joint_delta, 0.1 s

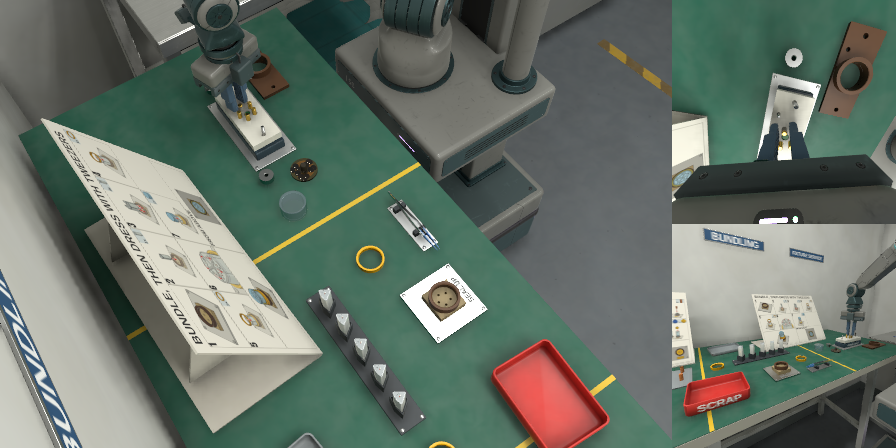R joints -33 8 -38 121 5 53 64, 440 -18 65, 0 -1 -100, -95 -31 0, 14. Torso joints 345. Camera 697 757 980, -25 -44 -86, -83 56 -5

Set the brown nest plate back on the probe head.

R502465489509474518527500
